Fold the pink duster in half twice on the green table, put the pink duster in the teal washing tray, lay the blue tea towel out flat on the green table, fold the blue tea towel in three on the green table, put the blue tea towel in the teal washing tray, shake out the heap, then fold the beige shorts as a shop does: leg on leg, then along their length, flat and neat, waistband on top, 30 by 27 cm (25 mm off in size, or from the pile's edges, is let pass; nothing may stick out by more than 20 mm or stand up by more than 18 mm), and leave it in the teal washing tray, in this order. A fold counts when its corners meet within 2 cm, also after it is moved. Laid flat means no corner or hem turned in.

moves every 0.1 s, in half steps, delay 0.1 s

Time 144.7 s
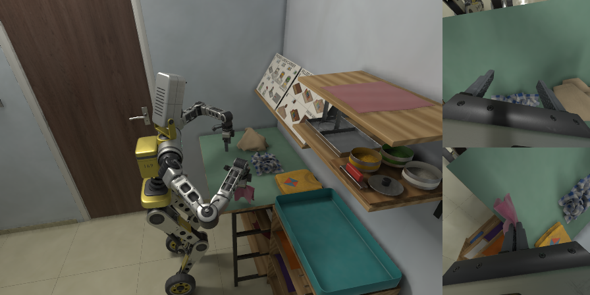C532 R521728507512592537527461588003e478697428 L501724602500600500518500598090e454677656

R527468482491532495500 L493492525500482500500
R530468478491532495500e514478507 L493494525500484500500
R531468476491532495500e514476507 L492494523500484500500
R534468472489532496500 L492494521500484500500
R536470471489530496500 L494494520500484500500
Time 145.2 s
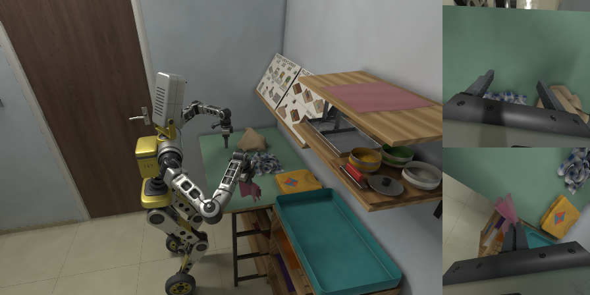C532 R529719502525594524550466580003e482692430 L499722609501600500501500600090e448676660

R537470469492530497500 L495494519500484500500
R533472470494528496500 L496496515500484500500
R529476472494524496500 L496496511500486500500
R524482479494518496500 L497498508500490500500
R517486484495512498500 L498498505500494500500
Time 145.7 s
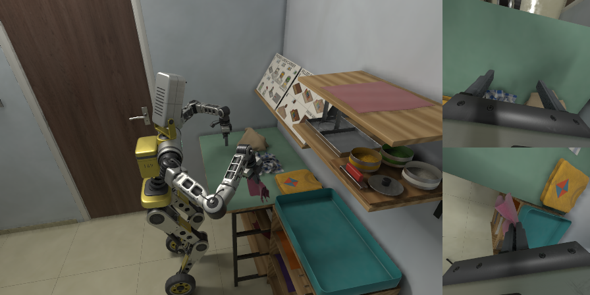C532 R538711494533594509569470566003e485689433 L498721613501600500487500599090e444676661

R508492492497506499500
hold
R500500500
hold
hold
